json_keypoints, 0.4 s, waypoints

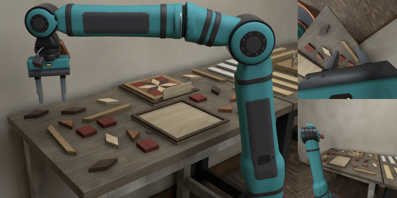R 424 539 209, -1 0 -100, 36 93 0, 52. Base. Camera -562 841 615, 78 -50 -38, -54 -84 0
{"arm": {"points": [424.3, 538.6, 329.0, 410.5, 504.8, 209.1, 436.8, 572.3, 208.9]}, "base": [0.0, 0.0, 0.000]}

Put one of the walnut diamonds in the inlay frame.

{"arm": {"points": [593.1, 517.8, 275.8, 569.5, 489.9, 155.9, 615.7, 545.6, 155.7]}, "base": [0.1, -0.2, 0.000]}
